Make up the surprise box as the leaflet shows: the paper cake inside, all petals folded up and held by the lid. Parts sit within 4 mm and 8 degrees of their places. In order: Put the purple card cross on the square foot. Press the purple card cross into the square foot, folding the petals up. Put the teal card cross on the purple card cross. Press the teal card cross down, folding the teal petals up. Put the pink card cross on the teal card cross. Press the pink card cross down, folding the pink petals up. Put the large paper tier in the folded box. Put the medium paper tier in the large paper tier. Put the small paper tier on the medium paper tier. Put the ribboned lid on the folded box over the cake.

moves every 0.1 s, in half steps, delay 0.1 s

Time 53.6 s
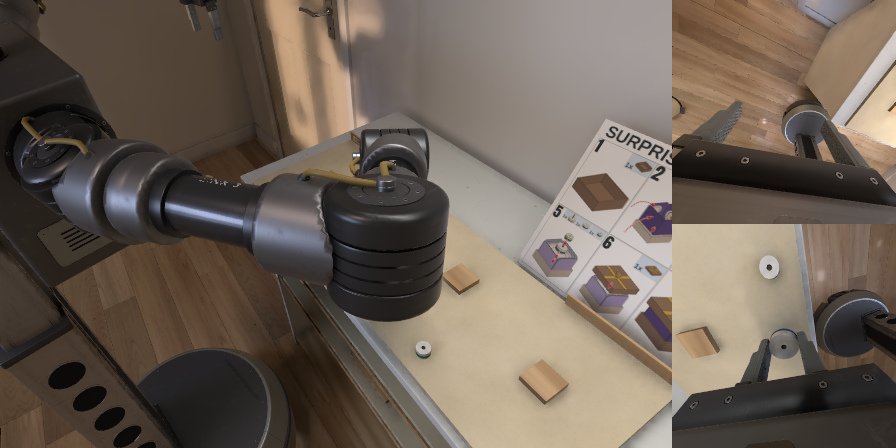C542 R506654377500600500415500447037e503564320 L399599562500600500568500426110e343520536

R463444591e526450586
R461444590e519436596
R462444588e511432593
R460442588
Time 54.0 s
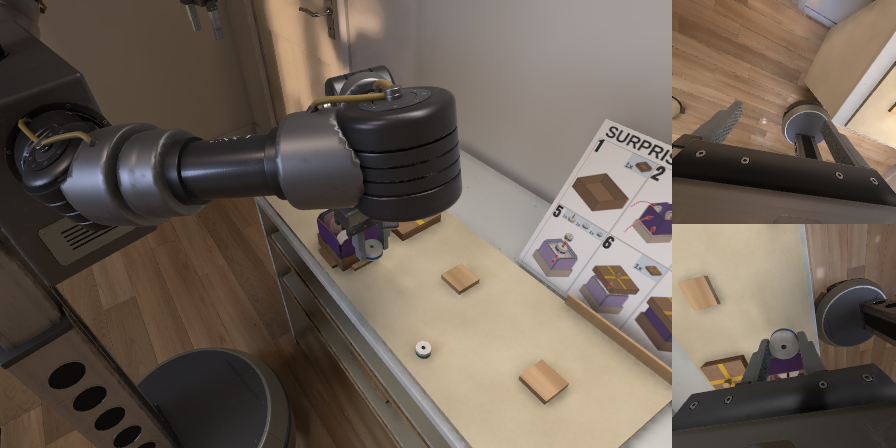C542 R499642395500600500415500447037e508554337 L399599563500600500568500426110e343520536

R462444588
R464448587e491440590
R470462572e487448576
R476480555e490466558
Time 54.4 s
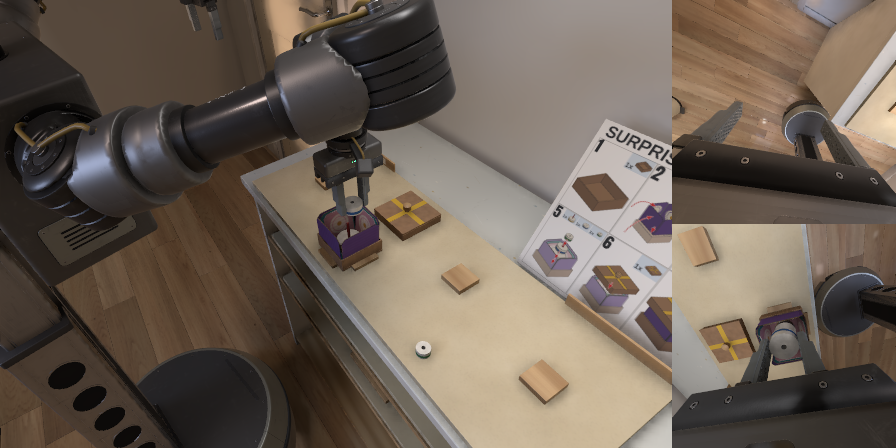C542 R492631413500600500415500447037e507542356 L399599563500600500568500426110e343520536

R484506533
R494522517
R499524504
R500516500
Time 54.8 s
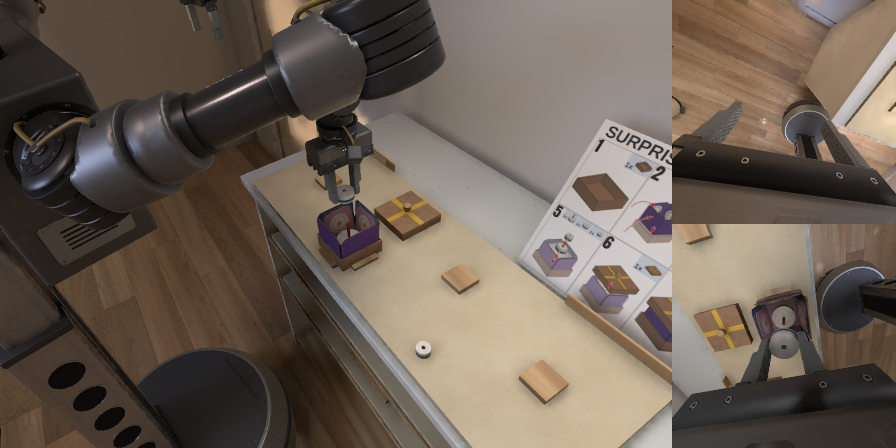C542 R489632419500600500415499447037e506539366 L399599563500600500568500426110e343520536

R500508500
R500504500
R500502500
hold
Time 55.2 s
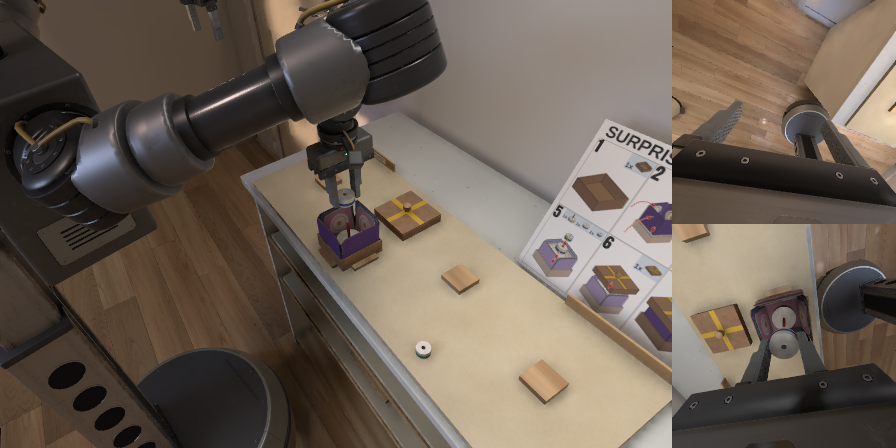C542 R489634420500600500415500447037e507540367 L399599563500600500568500426110e343520536

hold
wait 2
R498522499
R498544499
R500558500
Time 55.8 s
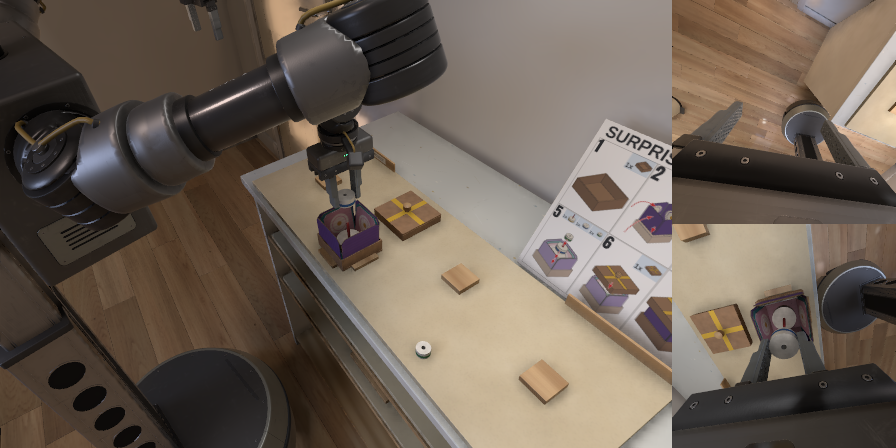C542 R489634420500600500415500447037e507541367 L399599563500600500568500426110e343520536

R501554503
R500542500
R498528499
R498522499
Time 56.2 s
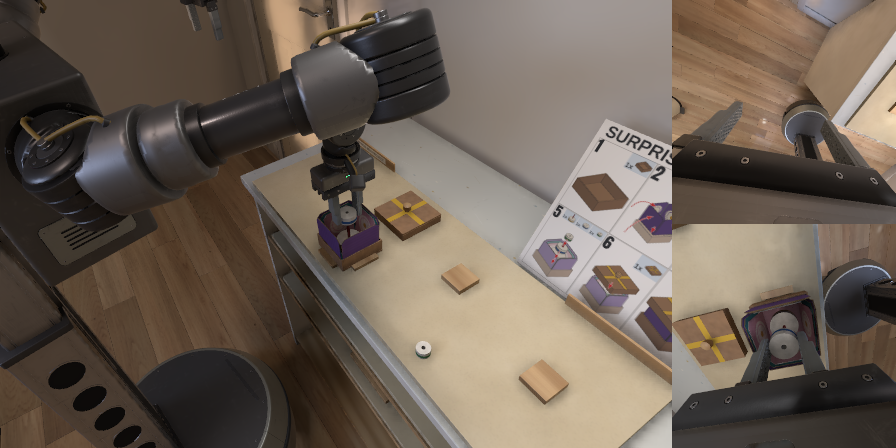C542 R489646420499600499415499447037e509549370 L399599563500600500568500426110e343520536

R500524500
R500532500
R500540500e503522510
R500540500e504522508
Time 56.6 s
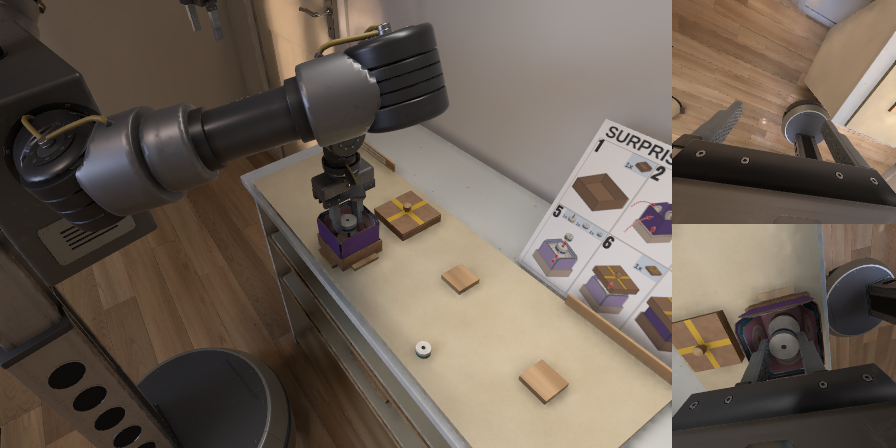C542 R489652420500600500415500447037e510553371 L399599563500600500568500426110e343520536

R500532500e502520507
R500518500
hold
hold
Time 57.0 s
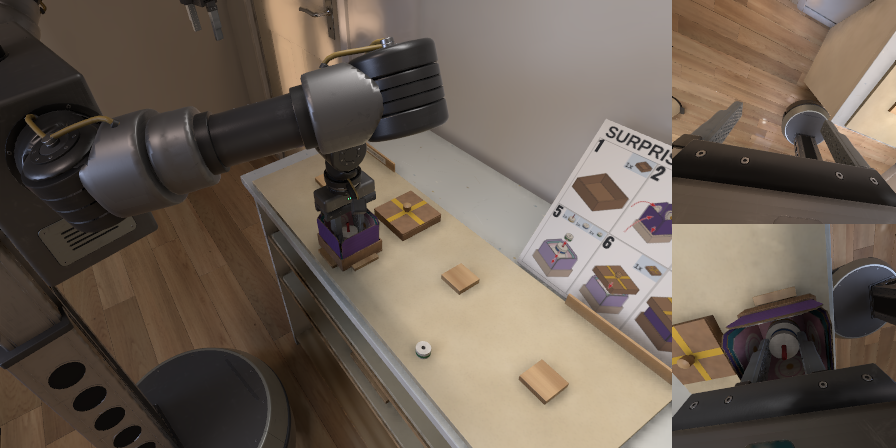C542 R489658420500600500415500447037e510557373 L399599563500600500568500426110e343520536

hold
R498500499500500500510
R501500498500500500508
hold
hold
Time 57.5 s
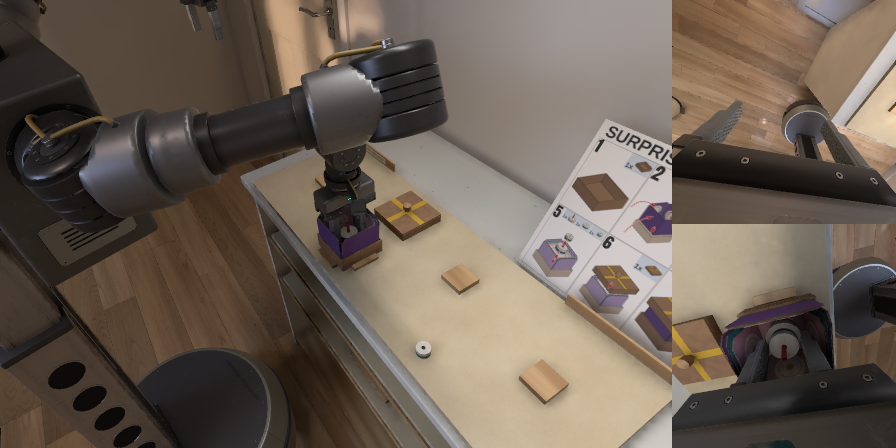C542 R489658420500600500415500447045e510557372 L399599563500600500568500426110e343520536

R498486499
R497466501
R499440502
R501418498
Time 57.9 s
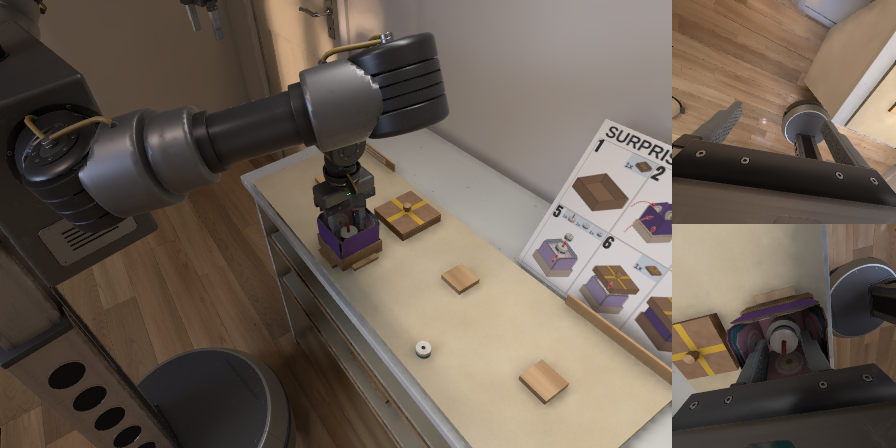C542 R488654420500600500415500447045e510555372 L399599563500600500568500426110e343520536

R505420487
R512440472500502500500
R525470447500506500500e498480435
R538492422500510500500e500500411
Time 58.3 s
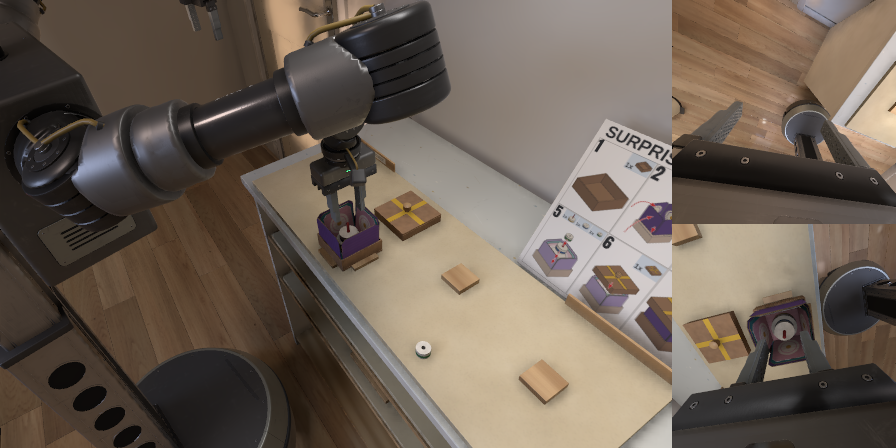C542 R490640416500600500415500448045e508546365 L399599563500600500568500426110e343520536

R545508404499512502500e498514393
R548512396499512502500
R550512395500512500500
R549512394499512497500
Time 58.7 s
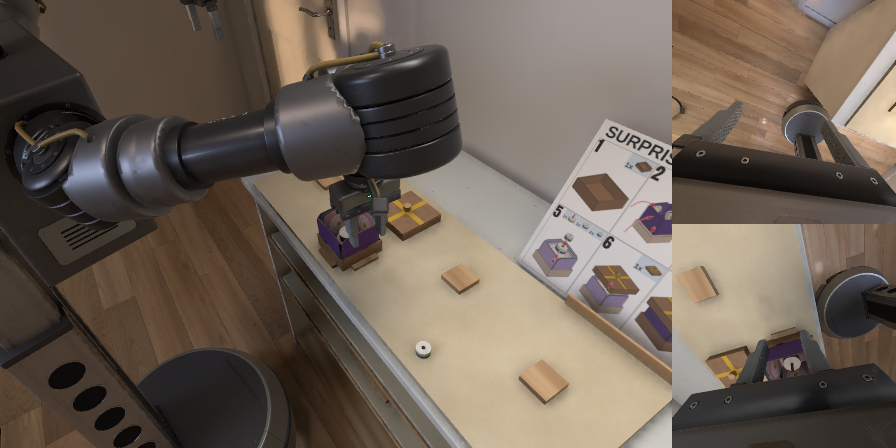C542 R499641397499600500411499455045e508547344 L399599562500600500568500426110e343520536

R549512394498512499500
R549512394498512499500
R550512395500512500500
R550512395500512500500
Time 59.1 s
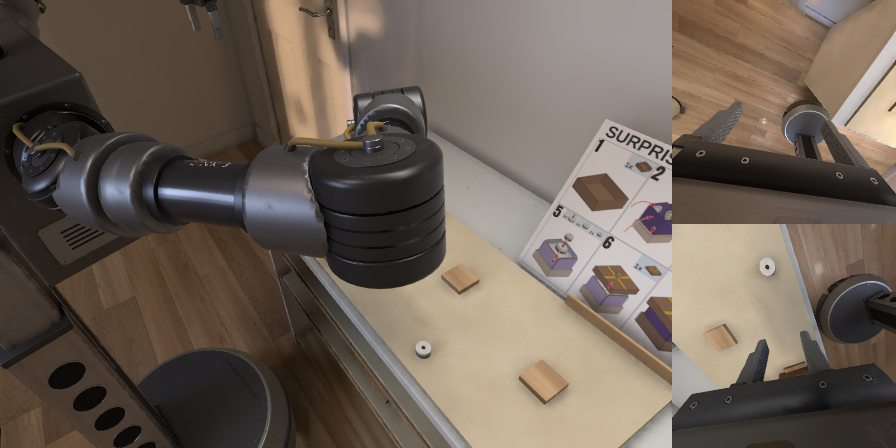C542 R508643378499600500408499462045e502555321 L399599563500600500568500426110e343520536

R544518407498512499500
R535526427499510497500
R523534453
R512538479498502499500
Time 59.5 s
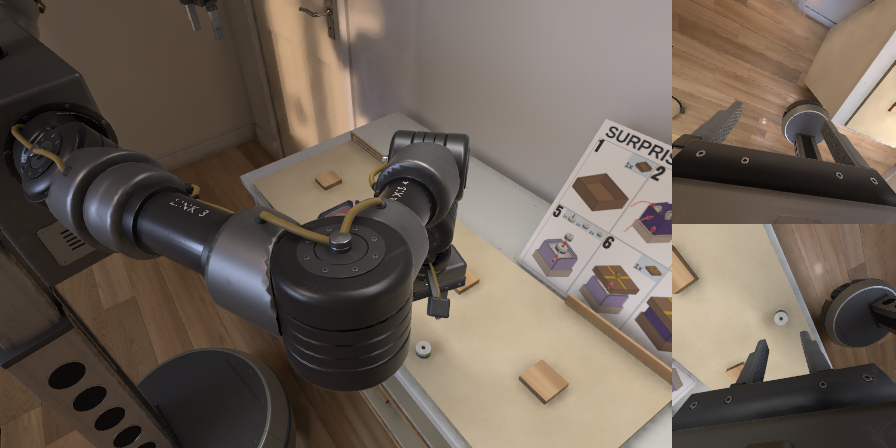C542 R518648357499600501405500470045e494563305 L399599562500600500568500426110e343520536

R505532493
R502516501
hold
hold
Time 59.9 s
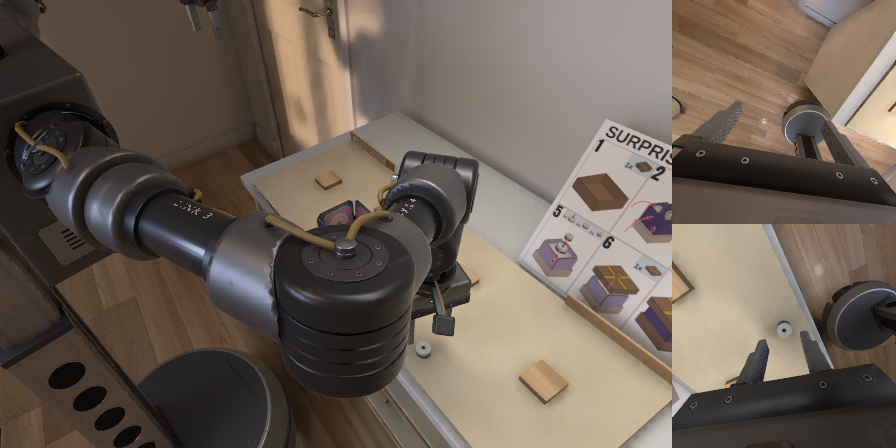C542 R519653356499600500405499470045e494565305 L399599563500600500568500426110e343520536

hold
hold
R500514500
R500530500
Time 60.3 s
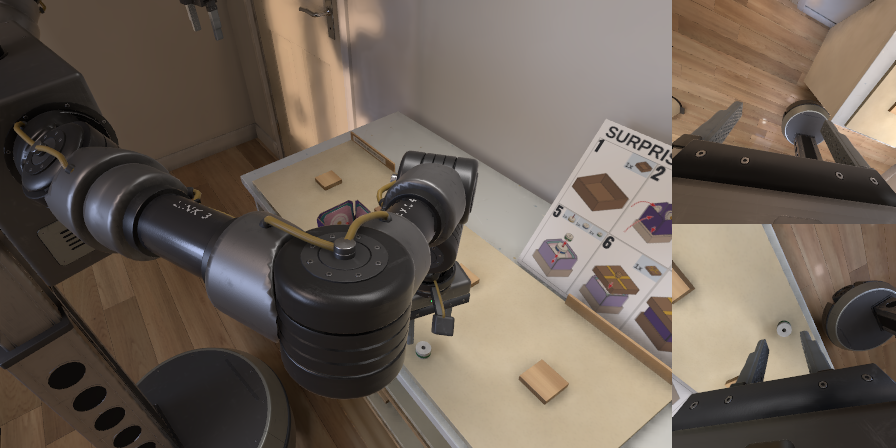C542 R519653356500600500405500470045e494565305 L399599563500600500568500426110e343520536

R498544499
R498548499e504520506 Le498500499
R498544499
R500532500
